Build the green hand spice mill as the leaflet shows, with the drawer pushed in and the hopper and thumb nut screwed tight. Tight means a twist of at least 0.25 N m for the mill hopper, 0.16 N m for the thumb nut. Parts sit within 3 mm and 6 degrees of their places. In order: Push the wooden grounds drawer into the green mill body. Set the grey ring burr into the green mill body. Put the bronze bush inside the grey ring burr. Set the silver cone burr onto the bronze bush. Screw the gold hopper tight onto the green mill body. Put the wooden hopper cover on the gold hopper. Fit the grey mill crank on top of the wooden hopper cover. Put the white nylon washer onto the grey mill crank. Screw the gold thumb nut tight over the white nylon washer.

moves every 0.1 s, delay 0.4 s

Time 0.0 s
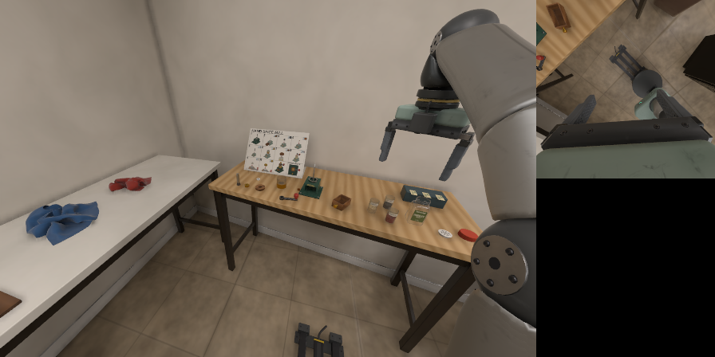C528 R581544344501600500556499417110e555530270 E515529

hold
R500498500
R500494500e500494500
R500488500e500486499
R500482500e500481499
R500477500e500480502
R500474500e501481504
R500477500e501481502
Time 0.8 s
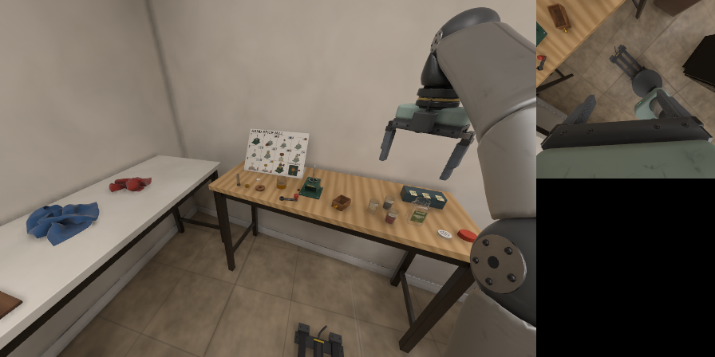C528 R581544344501600500556499417110e555531270 E515529

R500480500e501480500
R500481500e500480500
R500480500e500480501
R500481500e500480499
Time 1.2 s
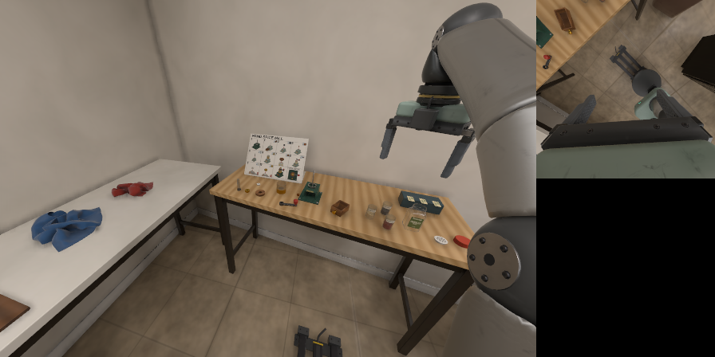C528 R581542344501600500556500417110e555532271 E515529

R500481500e500479499
R500481500e499479499
R500479500e500479500
R500479500e500480501
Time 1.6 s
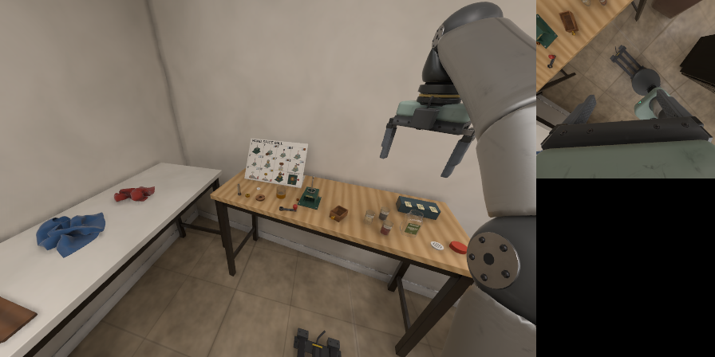C528 R581542344501600500556499417110e555532271 E515529

R500480500e500480501
R500481501e500480500
R500481500e500479499
R500483500e499479497
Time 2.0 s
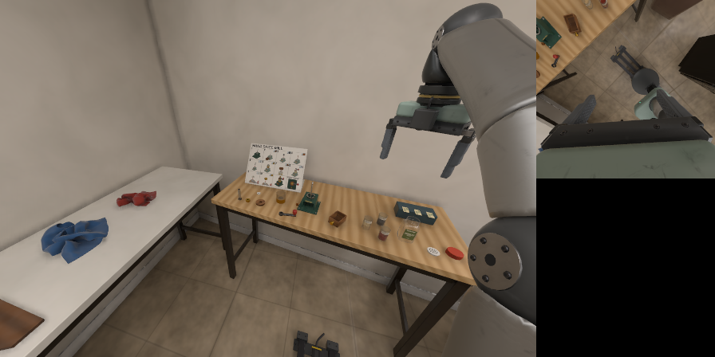C528 R581542344501600500556499417110e555531271 E515529

R500488500e498481496
Re499489497
R500499500
hold
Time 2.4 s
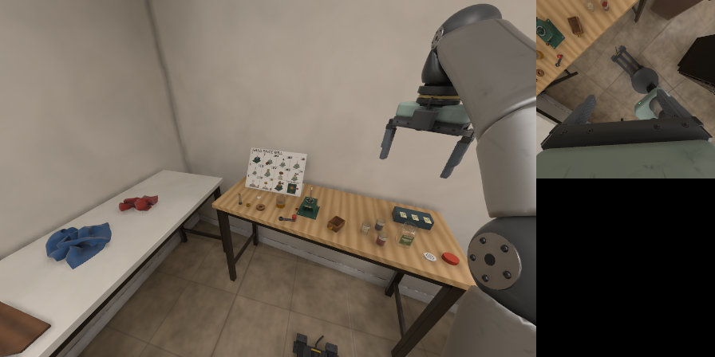C528 R581543344501600500555499417110e555532271 E515529

hold
hold
B502500500
B508500500
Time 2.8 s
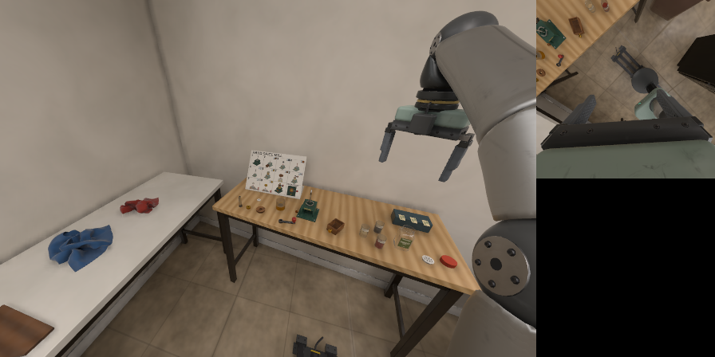C528 R581545344501600500555499417110e555530270 E515529

B517500500
B528500500
B538500500
B546500500
B553500500
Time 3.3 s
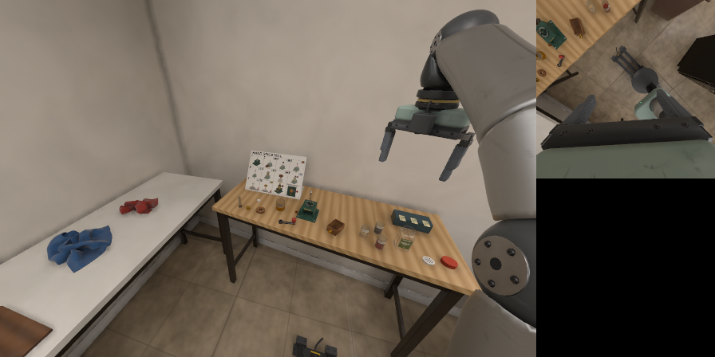C528 R581544344501600500555500417110e554530269 E515529

B559500500
B563500500
B565500500
B567500500
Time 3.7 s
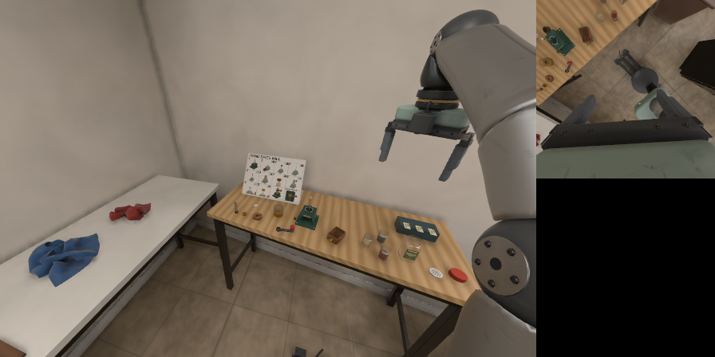C528 R581544344501600500556500417110e554530267 E515529

B566500500
B563500499
B559500499
B553500500
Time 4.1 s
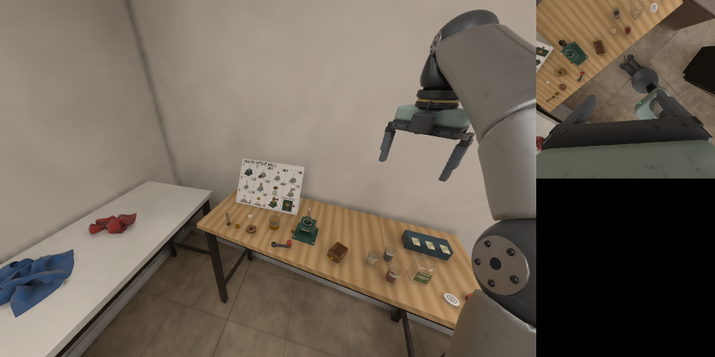C528 R581544344501600500556500417110e554530266 E515529

B546500500
B538500500
B529500500
B520500500
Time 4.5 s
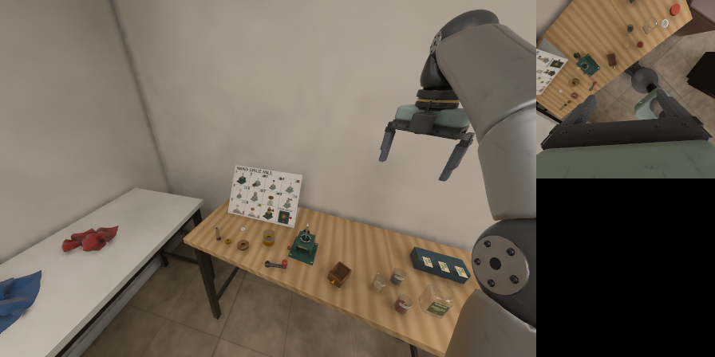C528 R581544344501600500556499417110e554530267 E515529

B509500500
hold
hold
hold
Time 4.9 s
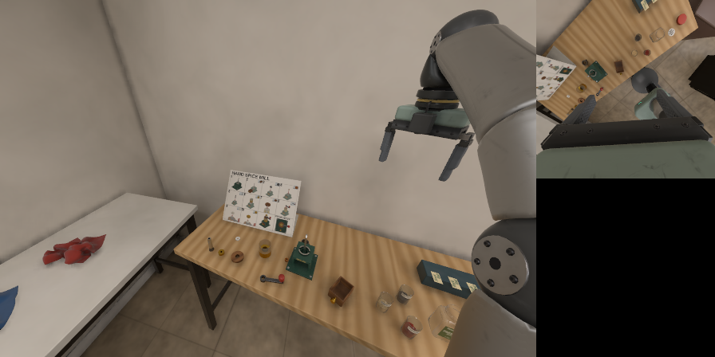C528 R581544344501600500556499417110e554530268 E515529

hold
hold
hold
E497512
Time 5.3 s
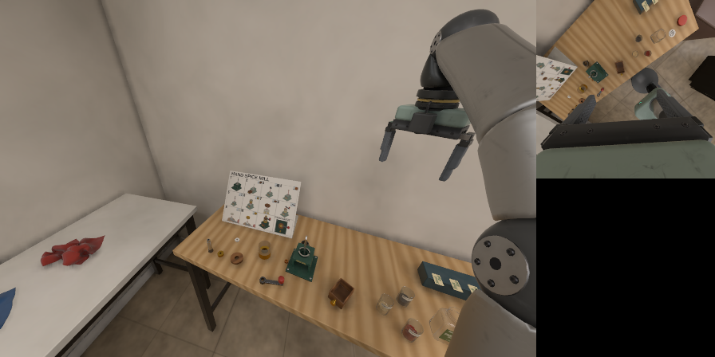C528 R581544344501600500556499417110e555530270 E515529

E489538
E482566
E477582
E479575
E486549
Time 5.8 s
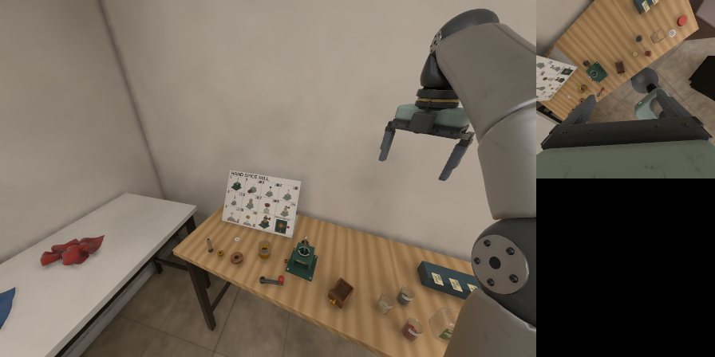C529 R581544344501600500556499417110e555530270 E515529

hold
hold
hold
hold
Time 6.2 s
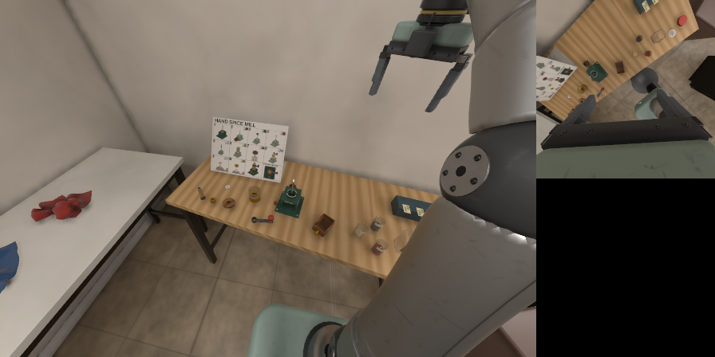C544 R573539352501600500561499421110e551525276 E511544

hold
hold
hold
R501503502
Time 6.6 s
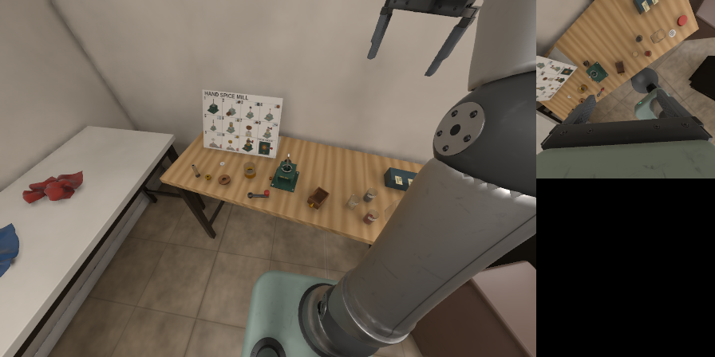C551 R568536356501600500564499423110e550523279 E509551

R502509506500502498500
R503518511501504496500
R503527516501504494500
R504535519502505493500
R504542522503505491500
R502548522504504489500e500499496
R500553522505502489500
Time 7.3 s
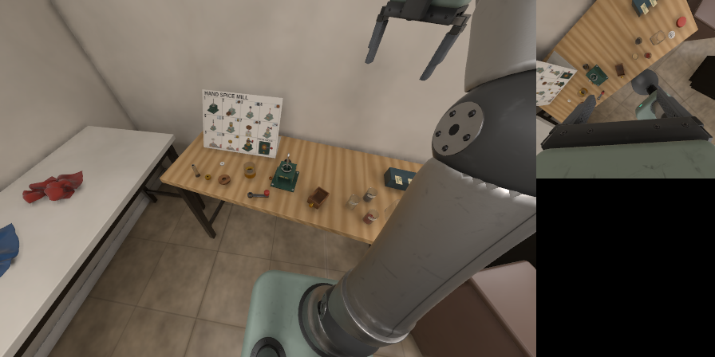C551 R569541358504600501562498421110e549523279 E509551

R498556520506500489500
R492558517507498489500
R487558513508496490500e497498495
R484556509508494492500e499499495
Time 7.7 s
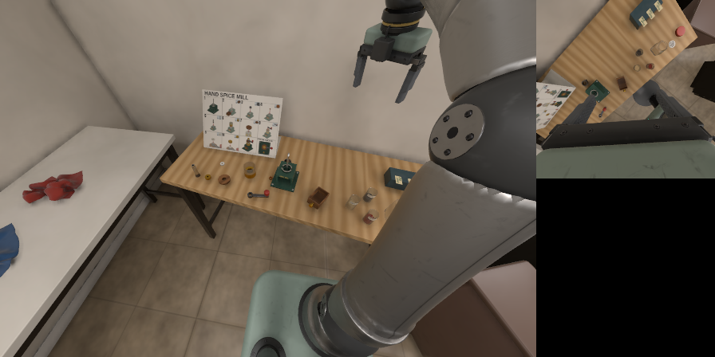C551 R570556366515599503556494417110e549522278 E509551

R481553505508492494500e498499495
R477549501507490496500e497499496
R477543497506490498500
R478536495505491500500
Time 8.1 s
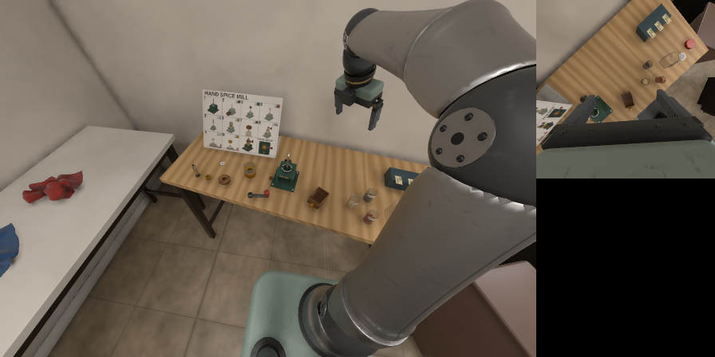C551 R568584375533593514556492418110e547522277 E509551

R481529494503493501500
R486521494502495501500
R492512496501497501500
R497504498
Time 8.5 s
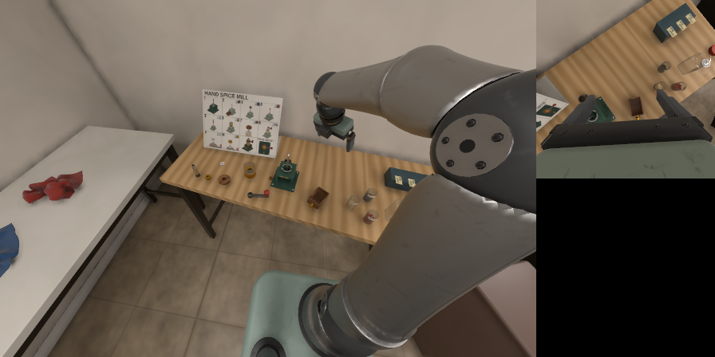C551 R558606376536589528566496425110e546521275 E509551

hold
hold
R500507494499500501500
R500516488498500502490
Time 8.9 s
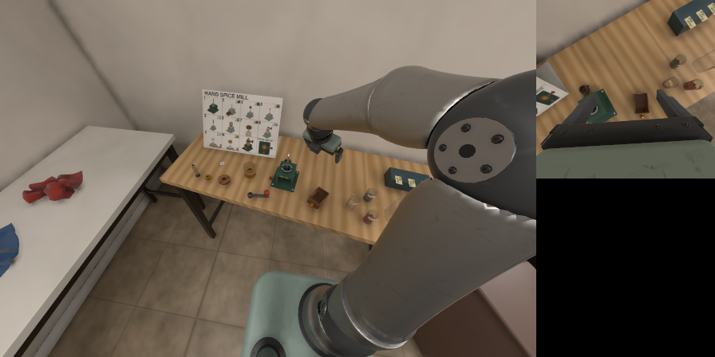C551 R552615373533588534572500431110e545521274 E509551

R499528482498499502500
R499539477497499503480
R499545474496500504500
R499547474496500504487
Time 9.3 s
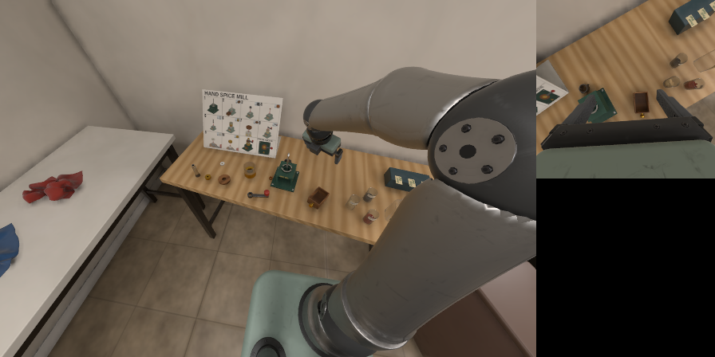C551 R552617372532589534573500431110e545521274 E509551

R499548477496499503500
R500547480497499503500e510508526
R501542487498500502500e509510528
R502535493
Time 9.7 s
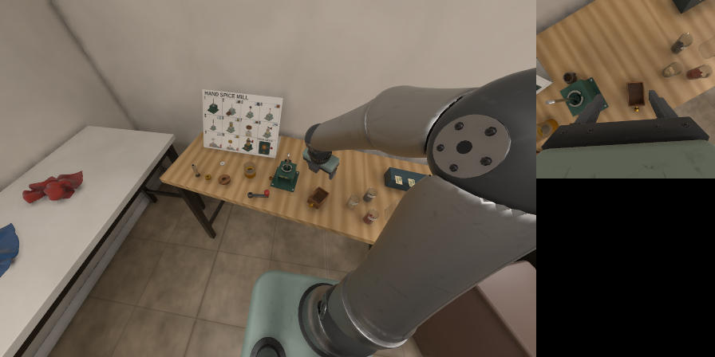C551 R552633363528591530573500432082e546522276 E509551

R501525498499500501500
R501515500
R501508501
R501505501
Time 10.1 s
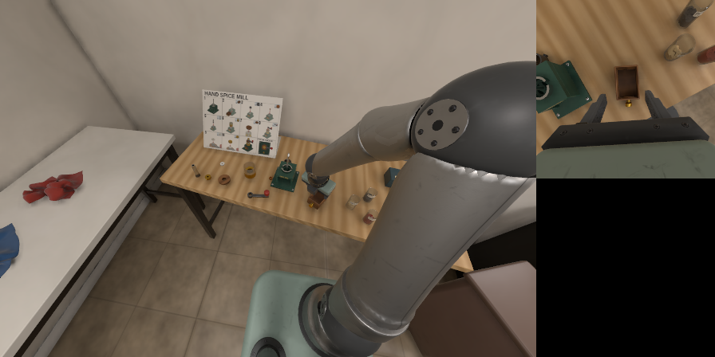C551 R551651355524594526574500432069e549525287 E509551

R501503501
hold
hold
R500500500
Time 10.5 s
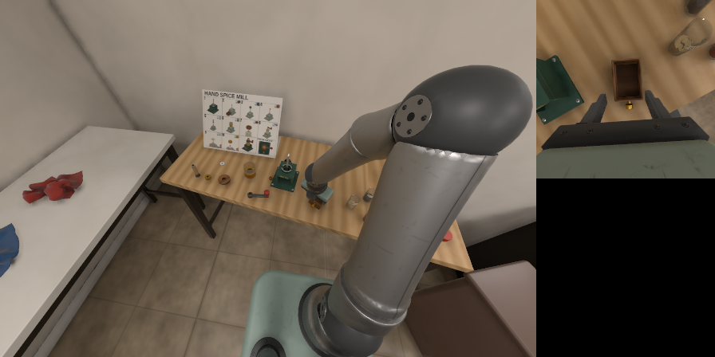C551 R552661354523594525574500432069e550528294 E509551

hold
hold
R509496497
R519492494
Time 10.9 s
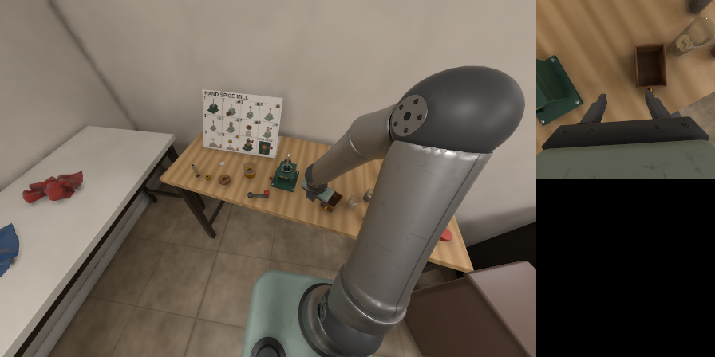C551 R552662354523594525573500432069e550529295 E509551

R527493491
R529496491500500499500
R522501494
R513505497
R506506499
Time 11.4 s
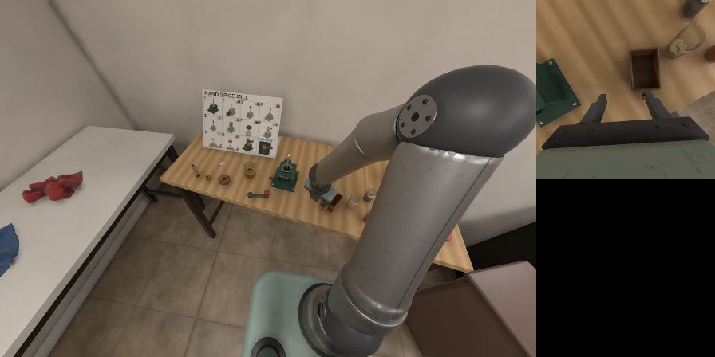C551 R556660353523594525573500432069e551527292 E509551

R503505500
R500504500
R500502501
hold
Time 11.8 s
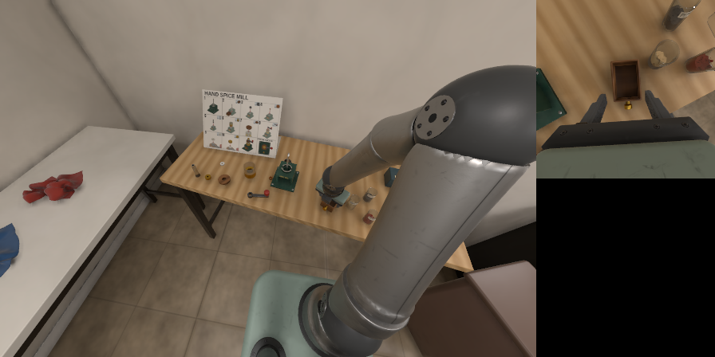C551 R566660350523594525574500432069e553527290 E509551

R500500500
hold
hold
R502509502
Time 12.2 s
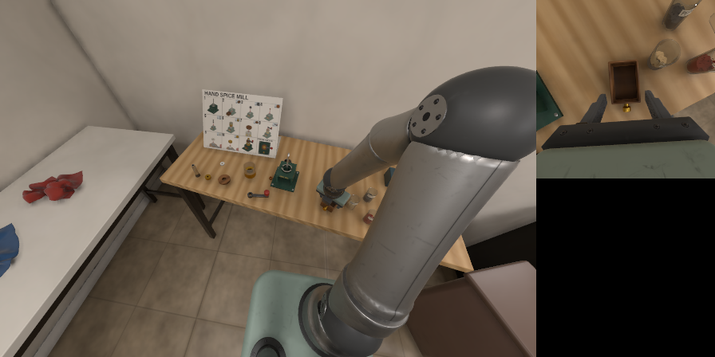C551 R566662350524594525574500432069e554528292 E509551

R504518504500501501500
R503519505
R502514503
R500509501
R500505500
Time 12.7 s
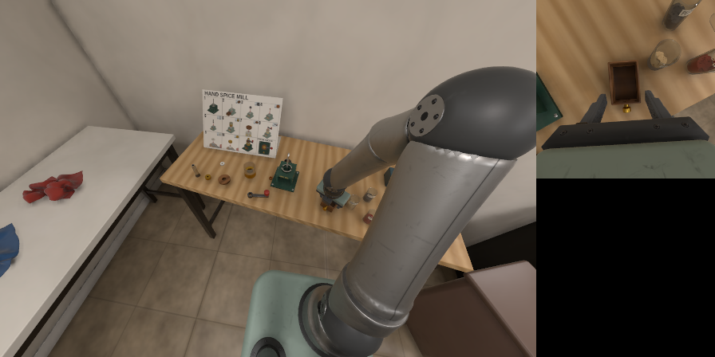C551 R567662350524594525573500432069e554528294 E509551

hold
hold
hold
R500500500500500499460
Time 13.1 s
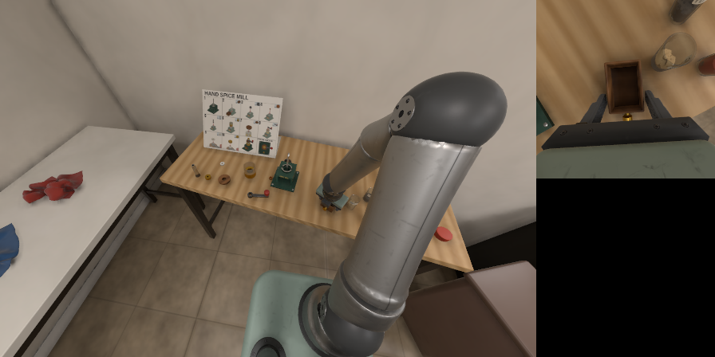C551 R568670352523594525573500431069e554532300 E509551

R500500500500500500460
R500500500500500500460
R500500500500500500490
R500500500500500500490
R500500500500500500490
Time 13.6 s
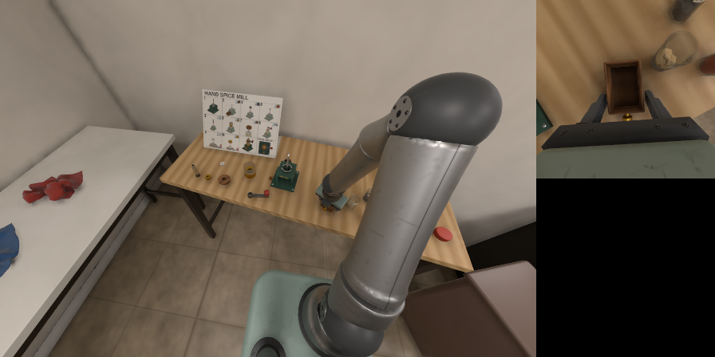C551 R568670352524594525573500431069e553532301 E509551

hold
hold
hold
hold
R496492492
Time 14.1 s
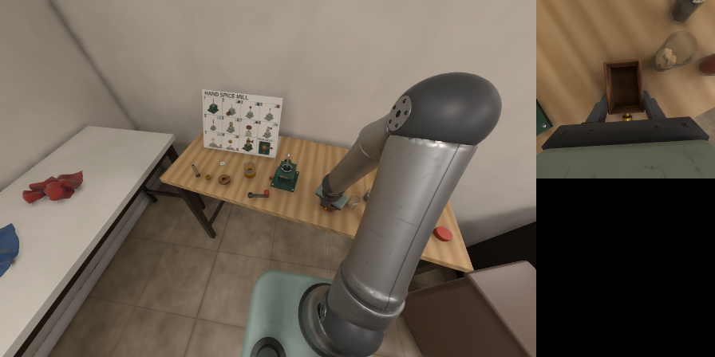C551 R568670352523594525573500431057e553532301 E509551

R490483485500499500500
R477478484500496500500
R463481489500492500500
R453490500500489500500
R449499510500488500500
R448504516500488500500
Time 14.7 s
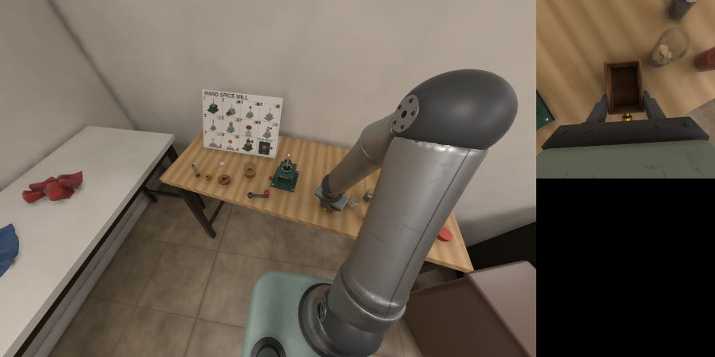C551 R566667349523594525573500432057e552529296 E509551

R448504517500487501500
R447505516500487501500
R449505516500488500500
R454504515500489500500
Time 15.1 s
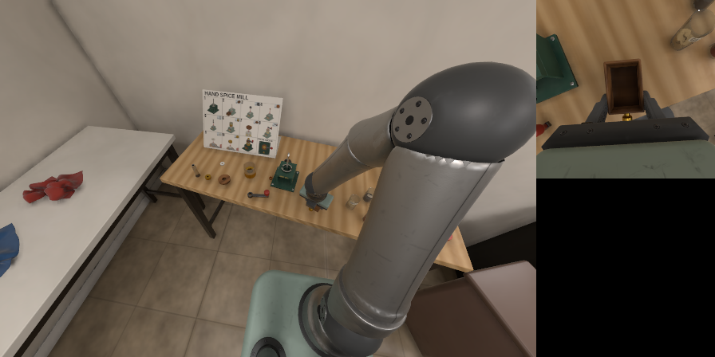C551 R549662347520594528581500442057e546527291 E509551

R464504513500491501500
R478505510500494501500
R490507509501497500500
R497506506
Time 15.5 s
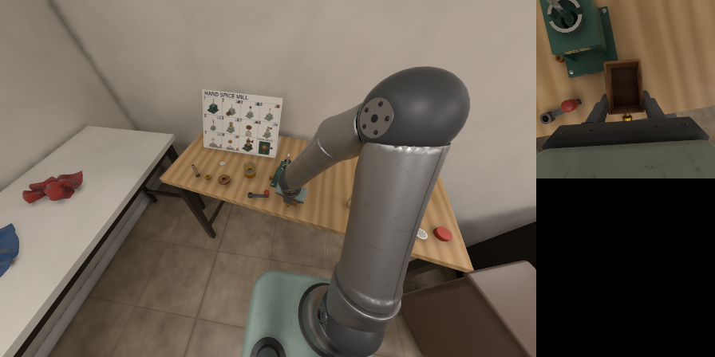C551 R524664355514594531592500460057e540530299 E509551

R500504504
R501502502
R500501502
R500500501
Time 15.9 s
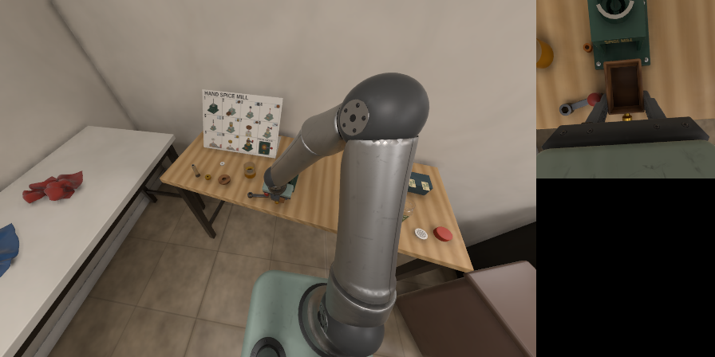C551 R513667360510594533595500469057e537534305 E509551

hold
hold
hold
R502501506
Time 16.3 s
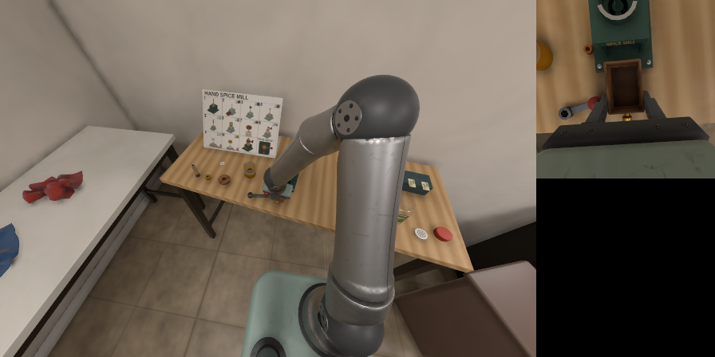C551 R513668361510594533595500469057e537535306 E509551

R504501512
R505501516
R506500517500499500500
R507500520
R507501521
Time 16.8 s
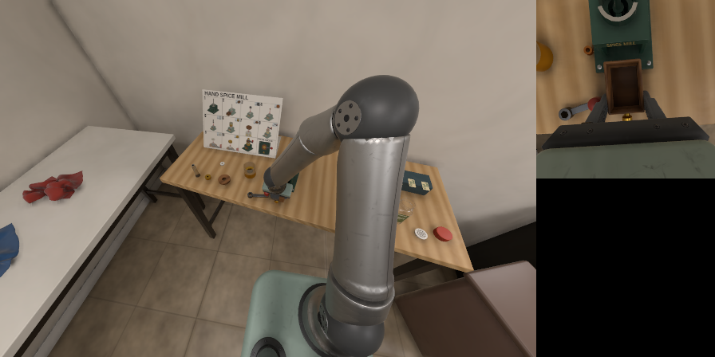C551 R513668363510594533595500469057e537535307 E509551

R505501517
R503500511
R502500507
R501500504500500500511
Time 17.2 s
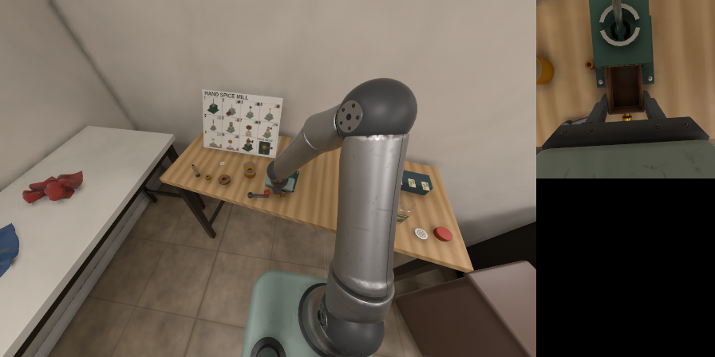C551 R516668370510594533595500470057e540538311 E509551

hold
hold
hold
R499500499
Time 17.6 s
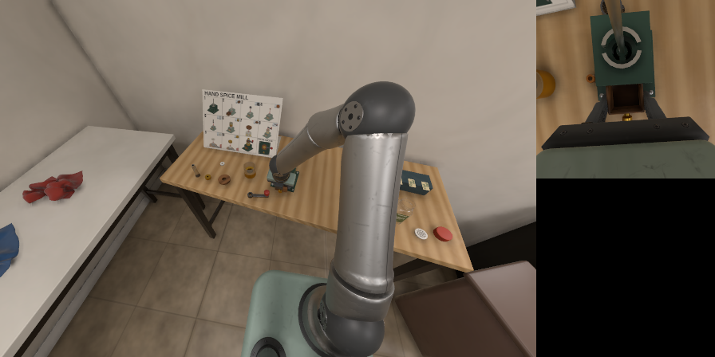C551 R517668375510594533595500470057e542540313 E509551

R497500492
R495500484
R494500481
R495500482
R496500486
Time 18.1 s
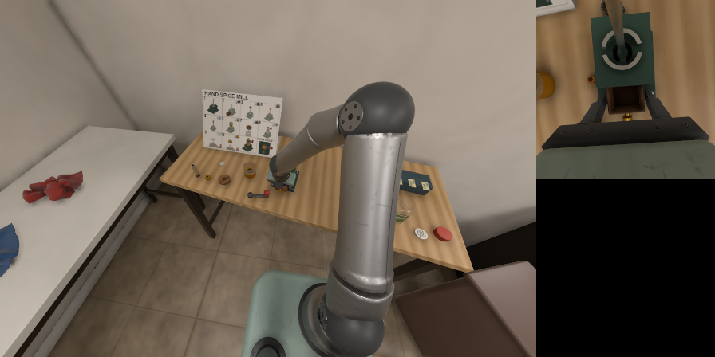C551 R517668376510594533595500470068e542540313 E509551

R497500491
R498500495
R499500497
hold
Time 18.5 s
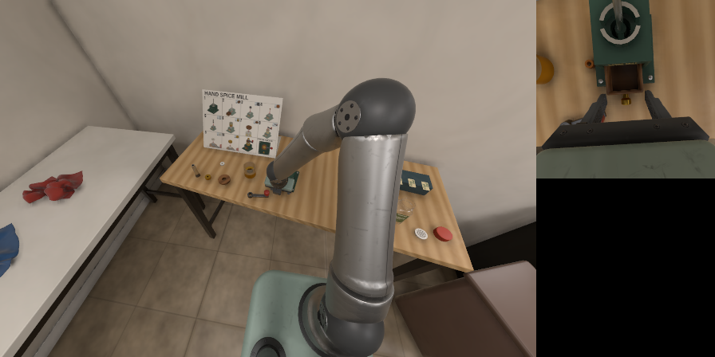C551 R515668368510594533595500470068e539537310 E509551

hold
R500500500500500500460
R500500500500500500460
R500500500500500500463
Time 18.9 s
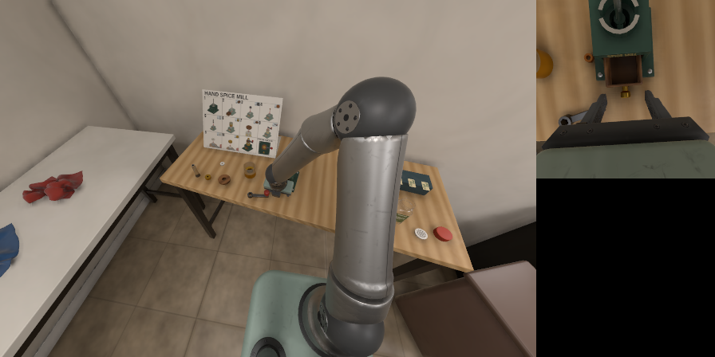C551 R514668366510594533595500470068e538537309 E509551

hold
R501500502
R503500509
R505500516
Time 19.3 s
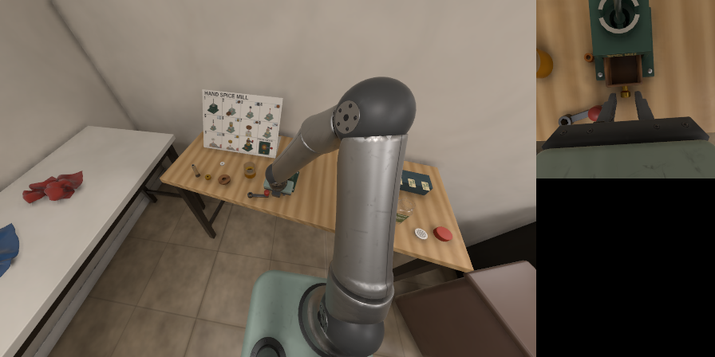C551 R514668365510594533595500470026e538537309 E509551

R506500519
R506500520
R506500517
R505500513
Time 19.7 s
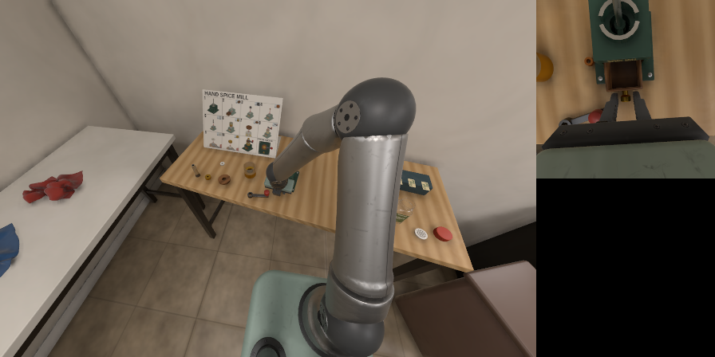C551 R515668367510594533595500470027e538537309 E509551

R502500507
hold
hold
hold
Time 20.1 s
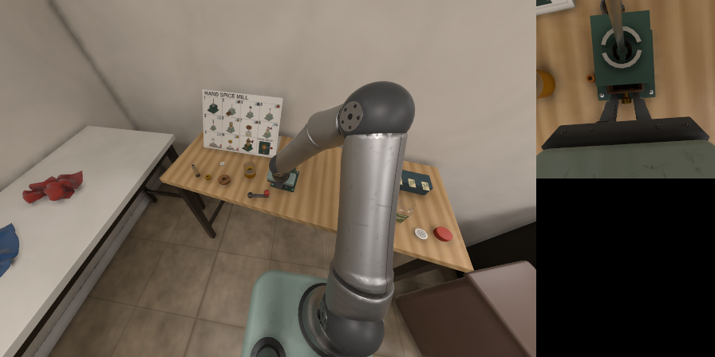C551 R518668376510594533595500470027e542540313 E509551

R497492491500501500500
R495482481500503500500
R497472474498513501500
R501466474495525503500
R508470485492537505500
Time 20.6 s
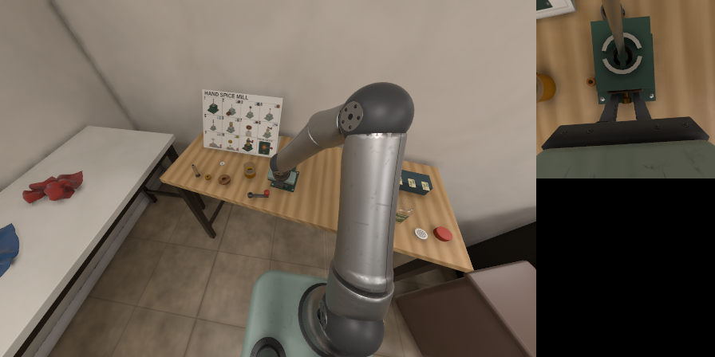C551 R518668377510594533595500470027e542540314 E509551

R514478499491545507500
R516485509492548509500
R517486513494549509500
R517487515496549508500
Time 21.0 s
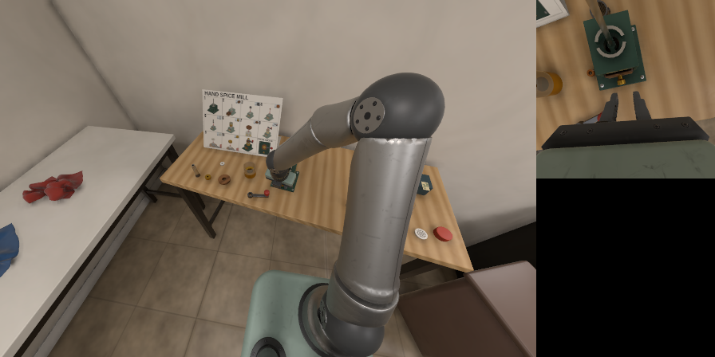C551 R517657367514595527588501452027e542533303 E509551

R518487516499549507500
R518487516500549504500
R519486516499549500500
R519487516498548496500
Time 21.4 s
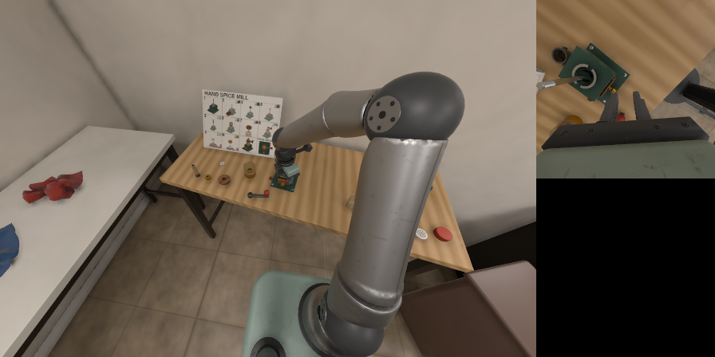C551 R522650369515599508543501410027e547533304 E509551

R519486515496548493503
R518486514492548492500
R518487513489547493504
R517487513487547495500
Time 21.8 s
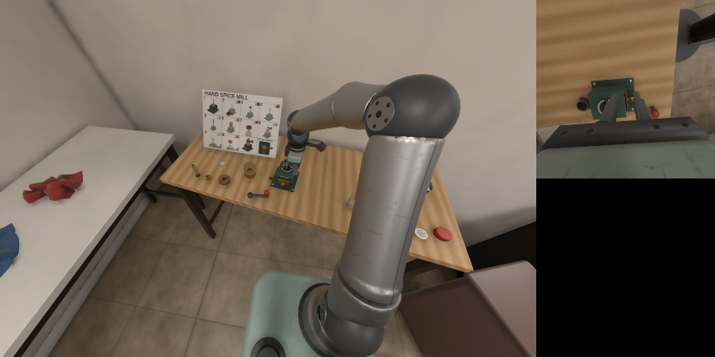C551 R530644376508600497469500405027e548535306 E509551

R516486513486547497504
R514486513486547499500
R513487514486547501507
R511489516487547504500
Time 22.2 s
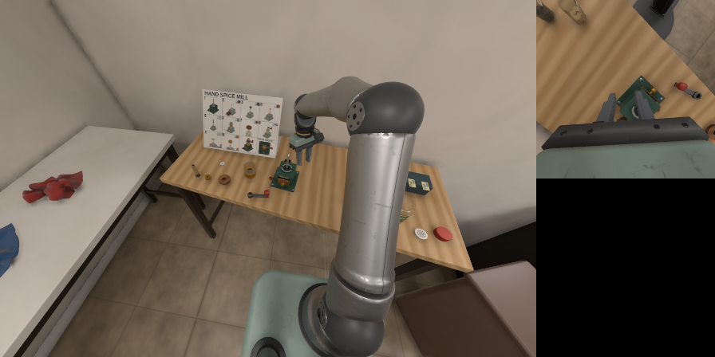C551 R538637382510598481413499450034e545541315 E509551

R508491518488548507505
R505495519489548510500e531517507
R501501522491547511500
R495511525494547512500
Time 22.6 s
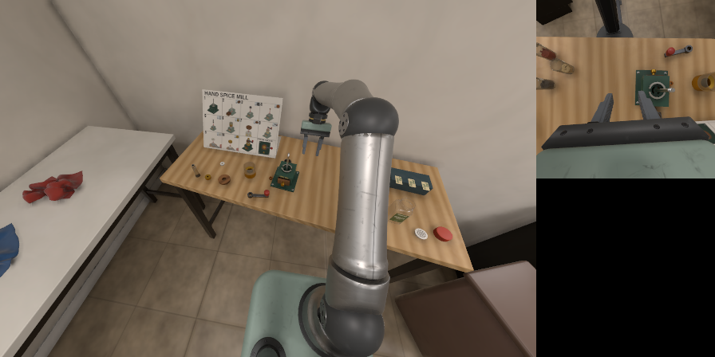C551 R545630389487590458404500529045e549553326 E509551

R487521527496547513500
R481532525498540512500
R476541521499530509500
R471546516500519505500
